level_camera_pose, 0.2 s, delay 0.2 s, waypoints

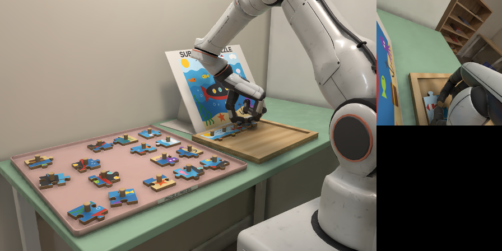R 200 352 1138, 5 100 6, 100 -5 3, 0, tips 25 51 154, 26 79 156, 9 64 89, -15 61 80, -31 59 72. Base. Camera 374, 0 30 95, 100 1 0
R550588534505600506600495503000t500500500i500500500m500500500r500500500l500500500 B500500500

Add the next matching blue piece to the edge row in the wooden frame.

R550589534505600507600494504000t501503498i501496498m500499500l501500500
